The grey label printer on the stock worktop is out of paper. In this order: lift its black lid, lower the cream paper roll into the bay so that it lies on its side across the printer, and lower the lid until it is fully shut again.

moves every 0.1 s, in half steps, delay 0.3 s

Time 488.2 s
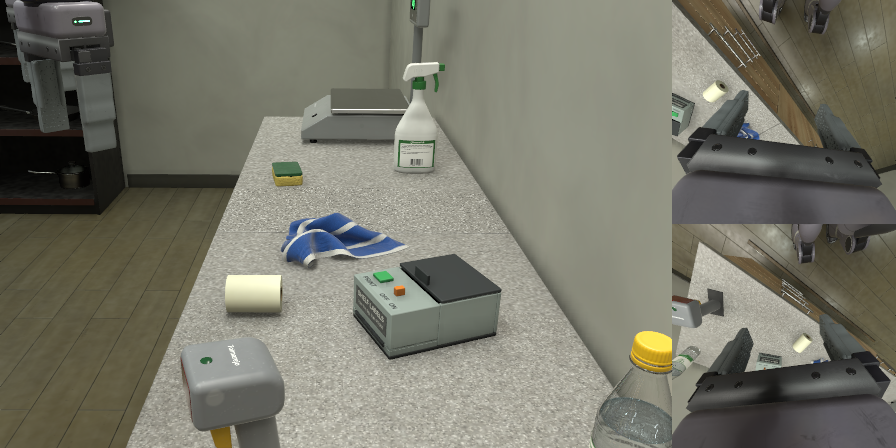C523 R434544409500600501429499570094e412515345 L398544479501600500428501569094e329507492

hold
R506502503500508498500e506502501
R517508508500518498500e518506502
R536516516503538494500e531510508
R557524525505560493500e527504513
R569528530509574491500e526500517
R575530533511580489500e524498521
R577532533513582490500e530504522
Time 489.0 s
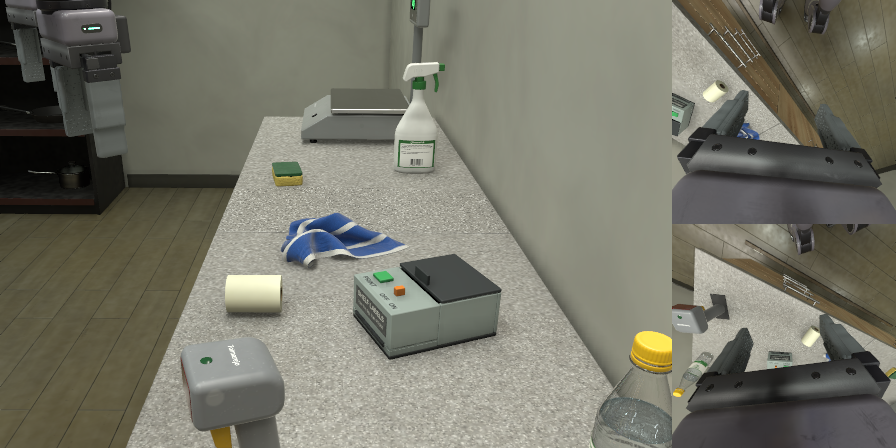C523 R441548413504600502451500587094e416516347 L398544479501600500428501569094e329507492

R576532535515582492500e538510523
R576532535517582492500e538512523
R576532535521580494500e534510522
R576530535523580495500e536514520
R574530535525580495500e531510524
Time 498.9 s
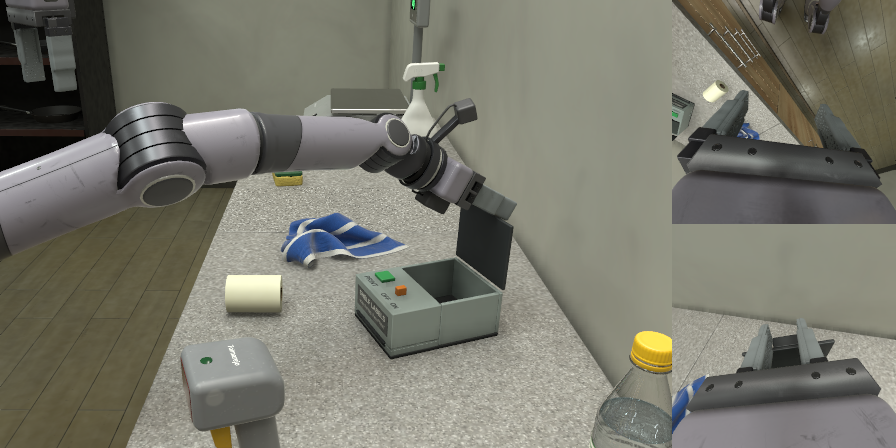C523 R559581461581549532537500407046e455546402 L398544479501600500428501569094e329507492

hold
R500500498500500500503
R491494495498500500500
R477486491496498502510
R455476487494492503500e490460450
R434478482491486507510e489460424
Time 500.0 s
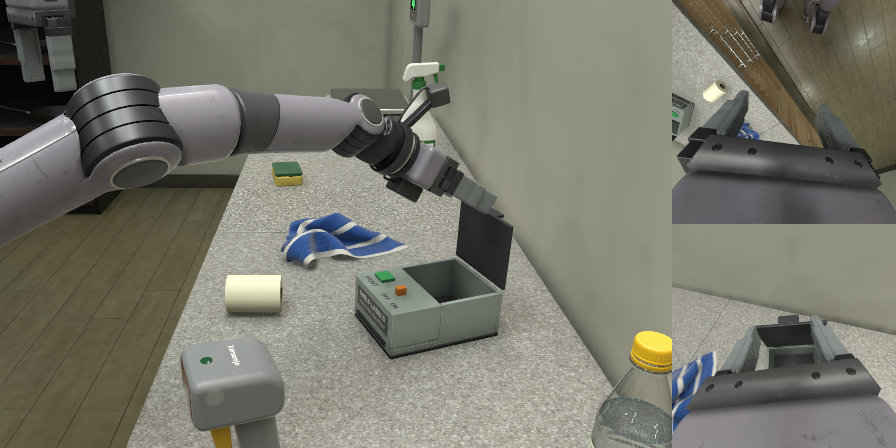C523 R545577457575554537546496411071e452536387 L398544479501600500428501569094e329507492

R383540500480452516500
R383538500482450516500
R381536498484448516500
R381532498486448516500
R379528498486446514500
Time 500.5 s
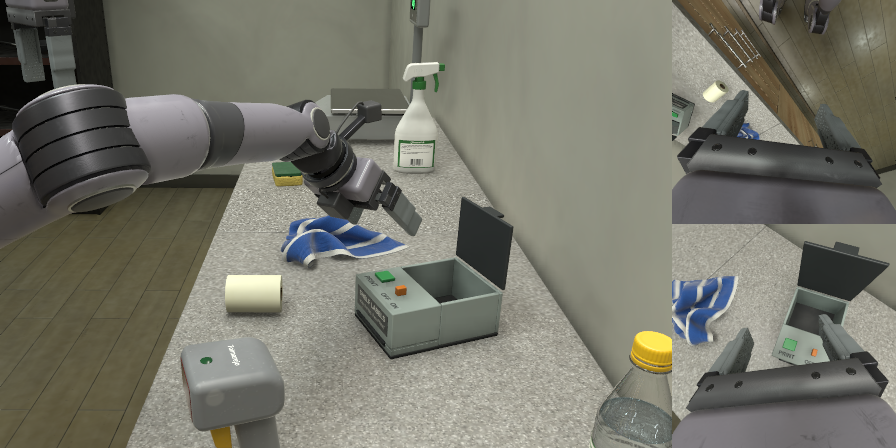C523 R512588457547573549580488441092e450538367 L398544479501600500428501569094e329507492

R384526496490446515500
R392524497494448513500
R418518498497460510500
R446510498497474508500
R474506499
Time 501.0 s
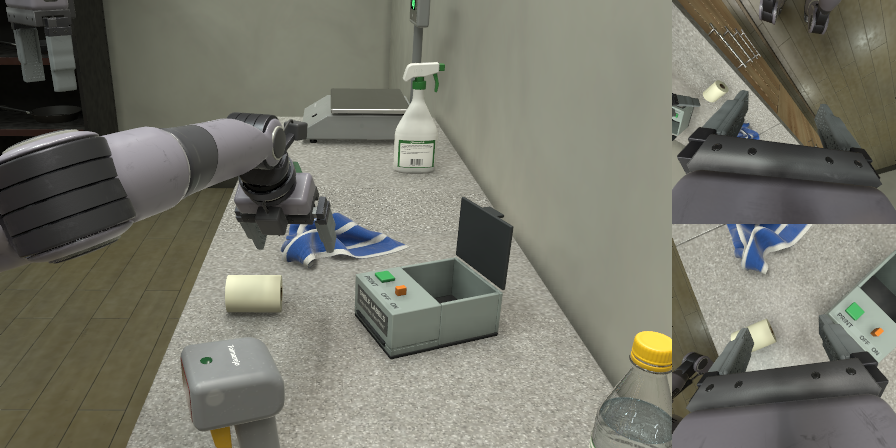C523 R481596456511583555599496486092e450544359 L398544479501600500428501569094e329507492

R492504499500496502500
hold
hold
R500510504e506508503
R499522510
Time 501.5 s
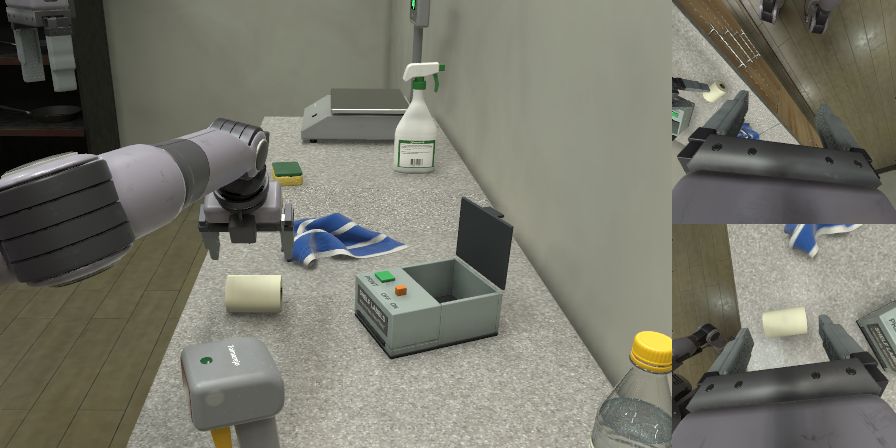C523 R471598456499584554600500502092e450546358 L398544479501600500428501569094e329507492

R498538516500502500500
R496550520500504500500
R498550520
R500540518
R500526514
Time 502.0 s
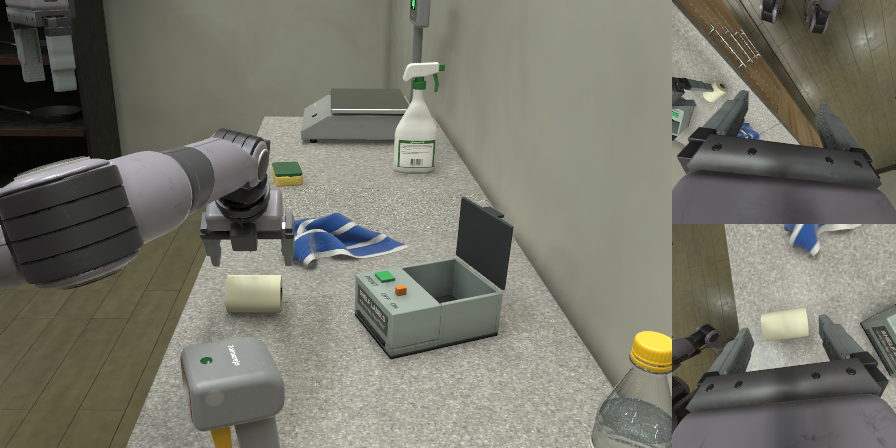C523 R470604459499584554600500501092e452546361 L398544479501600500428501569094e329507492

R499516508
R500506504
hold
R500500500
R500500500500500500481
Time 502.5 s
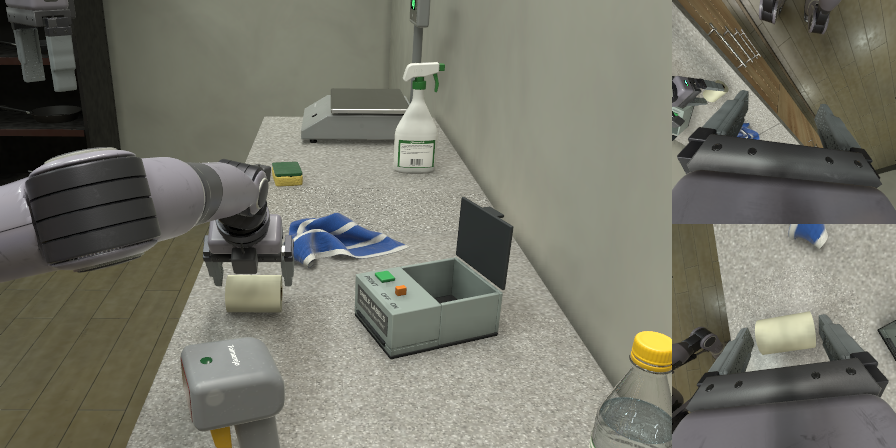C523 R470612462500584554600500501092e453546365 L398544479501600500428501569094e329507492

hold
hold
hold
hold
hold
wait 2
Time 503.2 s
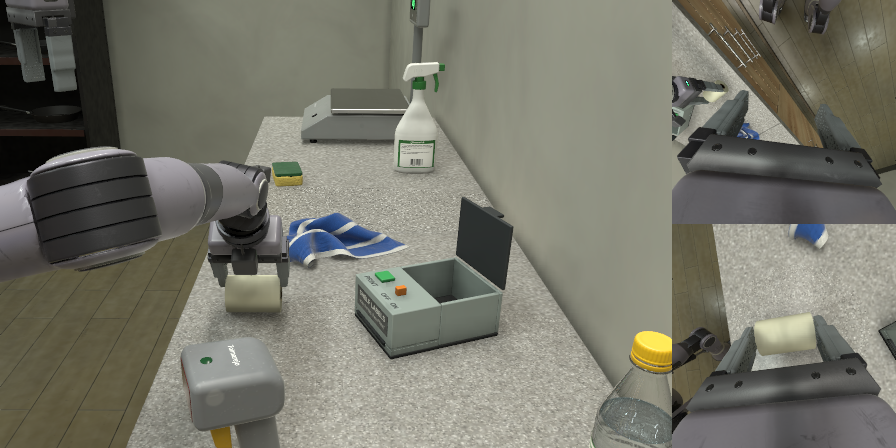C523 R470612462500584554600500501080e453546365 L398544479501600500428501569094e329507492

R504490498500502500490
R508476499500504500500
R516454498498506500500
R523436497498510502500
R535428496498516502500
R545434495496522502500
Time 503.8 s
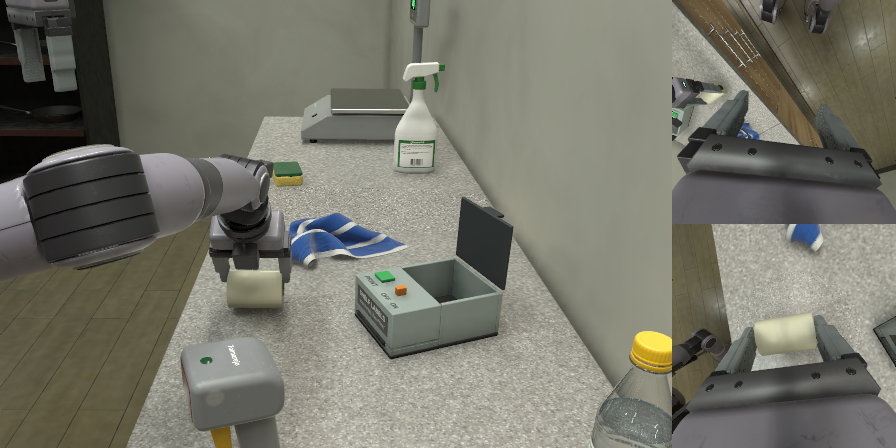C523 R472608462501584554600500498080e453545365 L398544479501600500428501569094e329507492

R561444493494530501500
R574454491494540501500e495476524
R588464488494548501500
R594472487494552499500
R596476485496554498500
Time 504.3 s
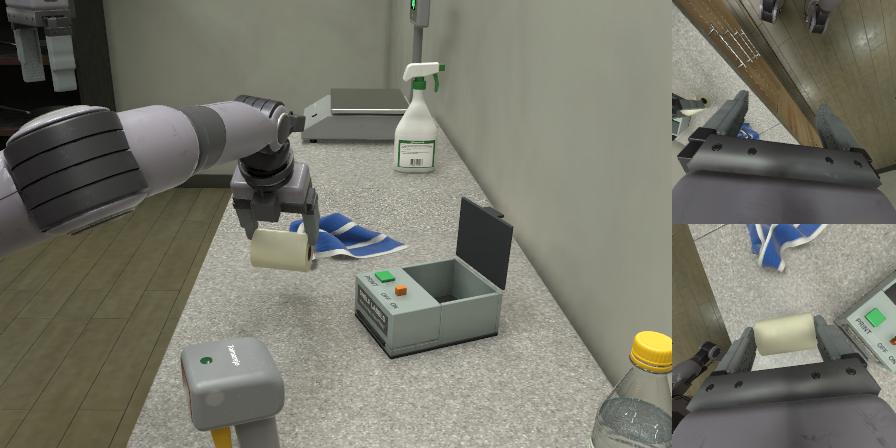C523 R486591460512587548596501474080e450538368 L398544479501600500428501569094e329507492

R598478486500554496500
R596482487502552496500
R594488487502550496500
R590498489502548496500
R588510488503544494500
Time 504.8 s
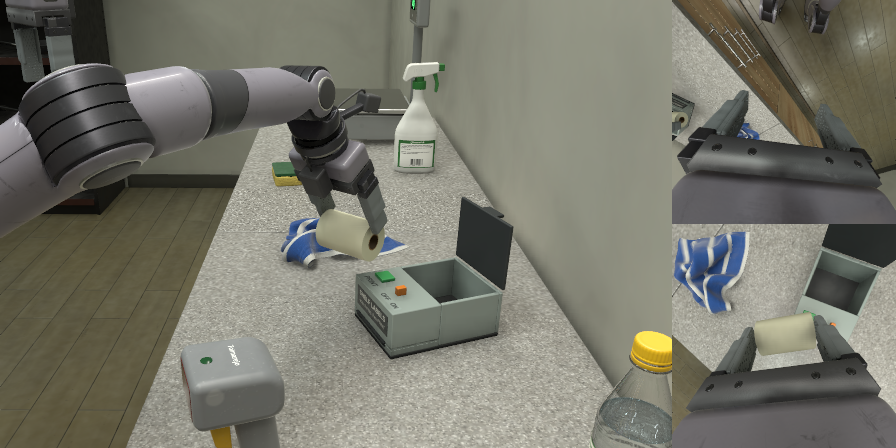C523 R512585456534587535573500431080e450533380 L398544479501600500428501569094e329507492

R582522488503538494500
R572528488503530494500
R551526492503520494500
R533516496502512496500
R514506498502506498500
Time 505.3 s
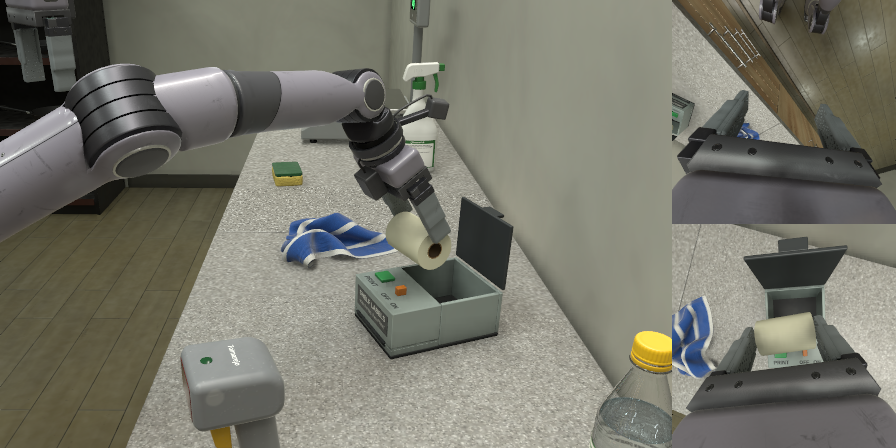C523 R532587453547585523544500410080e452536392 L398544479501600500428501569094e329507492

R504502500
hold
hold
R502508500
R506516501
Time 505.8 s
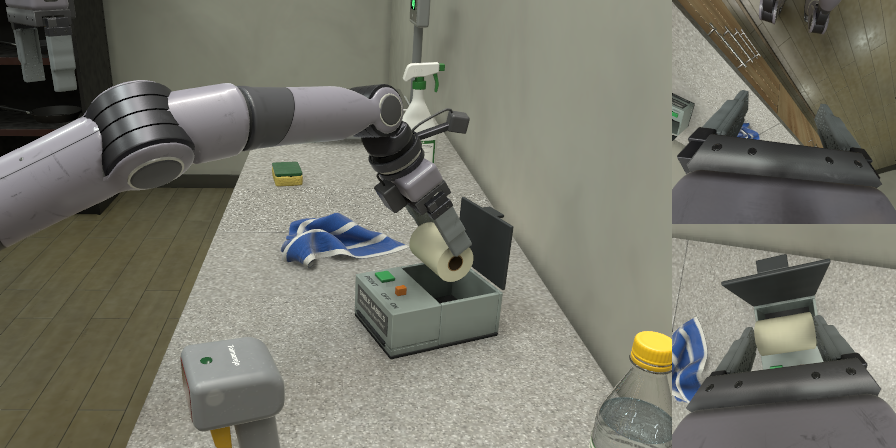C523 R539590453551584520537500407080e454540398 L398544479501600500428501569094e329507492

R510532503
R513542506
R513548506
R508544503
R504540502
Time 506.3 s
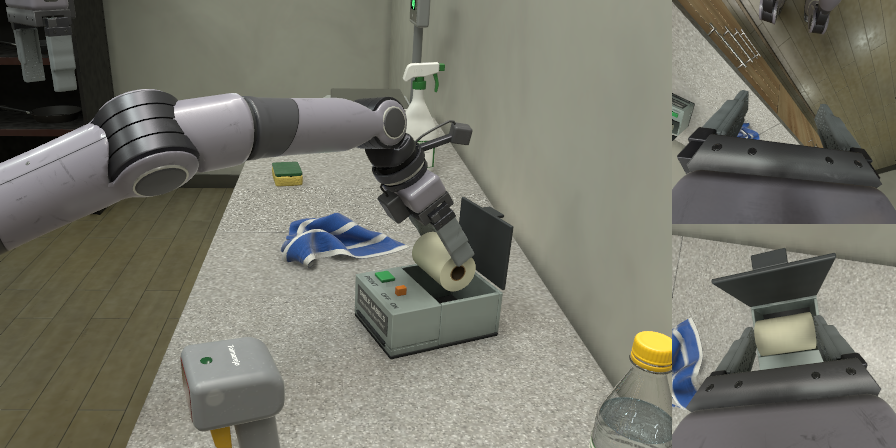C523 R541596453550584520537500407080e455544399 L398544479501600500428501569094e329507492

R502536500
R500534500500502500500
R500528498
R498522500
R500514500500500500510
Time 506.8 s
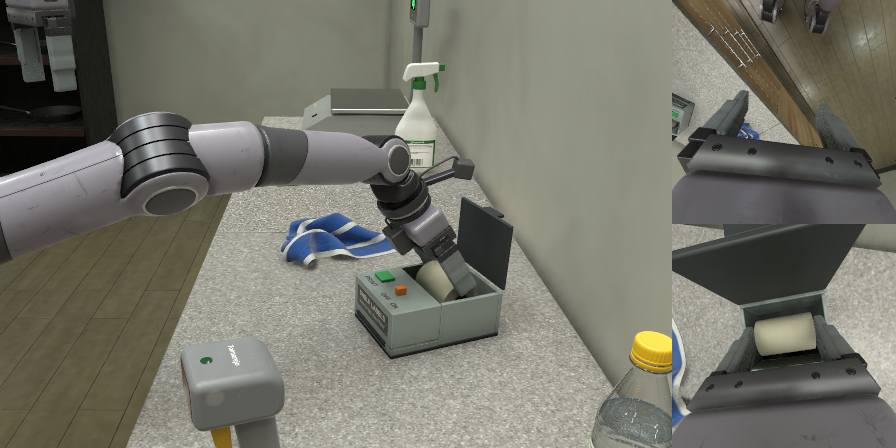C523 R542607454551584520536500407080e456549401 L398544479501600500428501569094e329507492

R500506500500500500505
hold
hold
hold
hold
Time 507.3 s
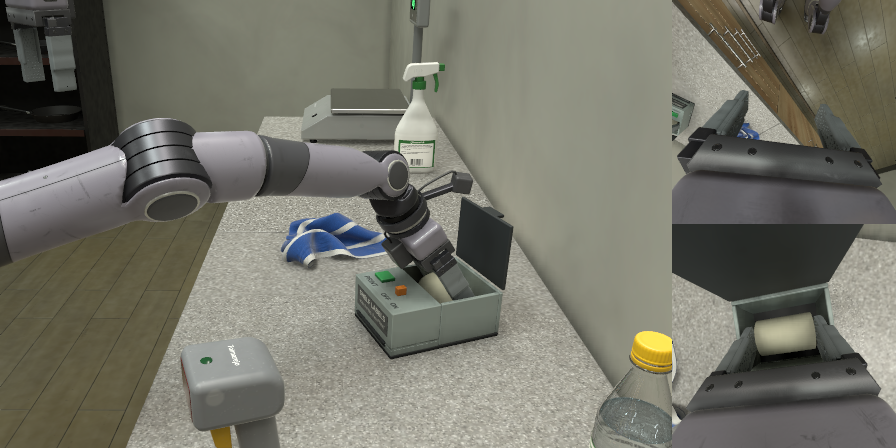C523 R542611454551584520536500407080e457550401 L398544479501600500428501569094e329507492

hold
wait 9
R500498500e501504494
R498490500
R494482497
R490462497
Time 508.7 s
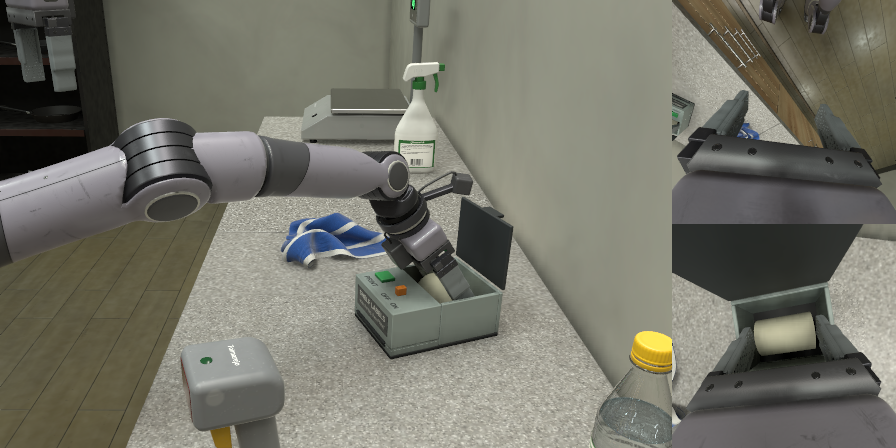C523 R542611454551584520536500407085e457550401 L398544479501600500428501569094e329507492

R487448494500500498493
R492438497503500490500
R502436500506500483483
R512434503509500475500e487468472
R519434506512500469489e492476469
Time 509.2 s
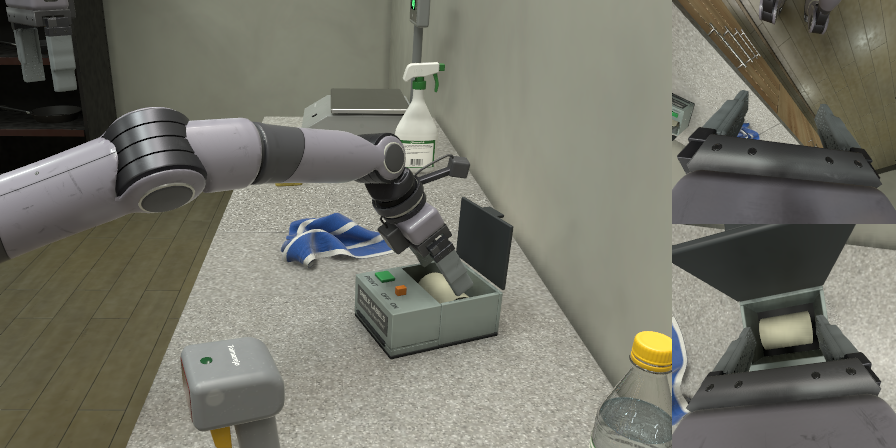C523 R540602453552583520536500407085e455543397 L398544479501600500428501569094e329507492

R523434509514500467500e495484471
R525436511514500467493e494488481
R535446514512500469500e498500498
R544460517509500473500e507514513
R548484520508500481500e513526526
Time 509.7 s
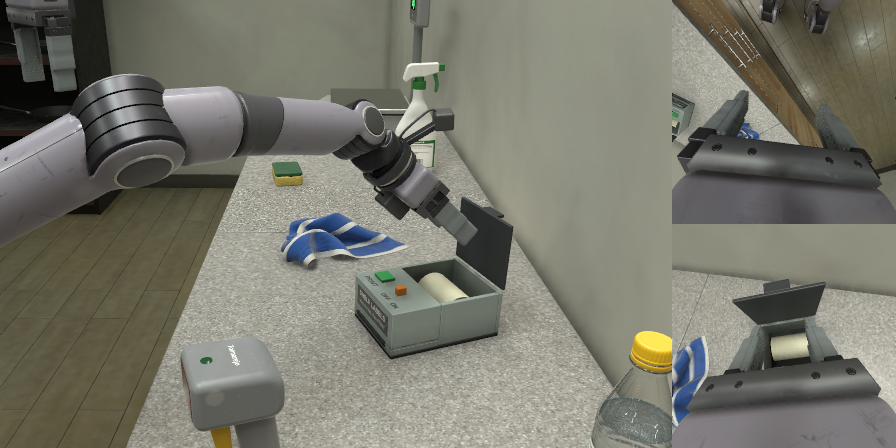C523 R544584454571564528536500407050e453537390 L398544479501600500428501569094e329507492

R546504520505500489500
R538514517
R531518512
R521514507
R512510503
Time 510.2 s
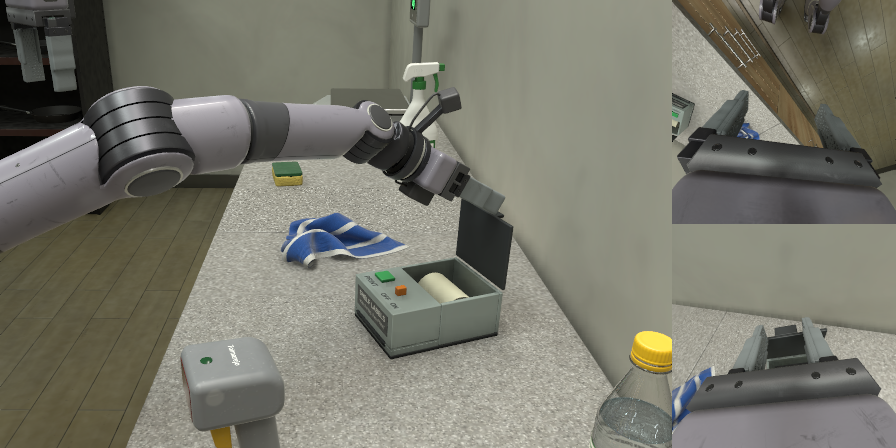C523 R555578459581548532536500407050e455544397 L398544479501600500428501569094e329507492

R506504503
hold
hold
hold
R498500500500500500484
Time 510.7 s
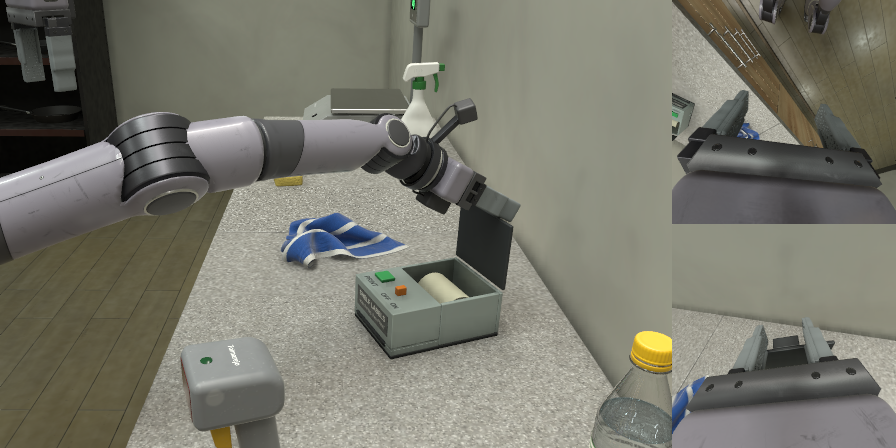C523 R559581461582548532536500407050e456548401 L398544479501600500428501569094e329507492

hold
hold
hold
R498500498
R492500497498500504500
R483502492497500512496
